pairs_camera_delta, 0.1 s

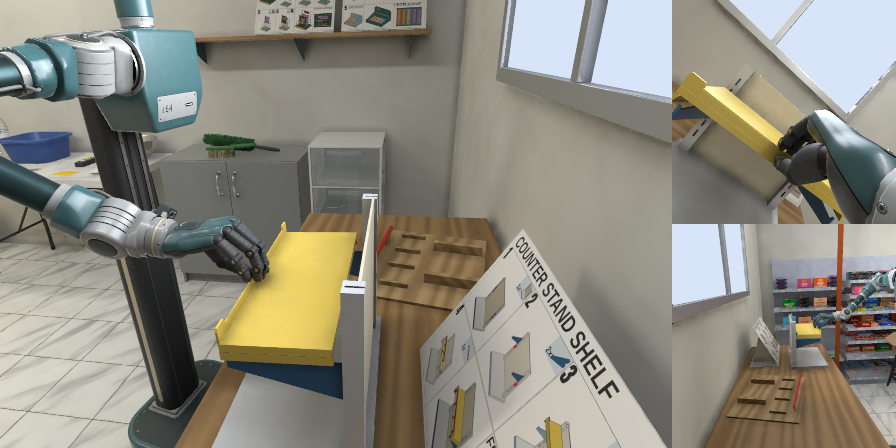R -123 74 633, 68 70 20, 73 -62 -28, 0, tips 16 40 123, 21 55 125, 4 54 124, -13 56 121, -27 51 108. Base. Camera 541, -3 -92 -40

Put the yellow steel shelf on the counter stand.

position x=+8 y=+7 z=+4 rotation rx=+0.1 ry=+0.0 rz=+0.0 thumb thumb_x=+1 thumb_y=+27 thumb_z=-13 index index_x=-2 index_y=-22 index_z=-11 middle middle_x=+1 middle_y=-8 middle_z=-5 ring ring_x=+1 ring_y=-6 ring_z=-3 little little_x=+0 little_y=+0 little_z=+0 | base forward=+0 left=+0 turn_left=+0.0
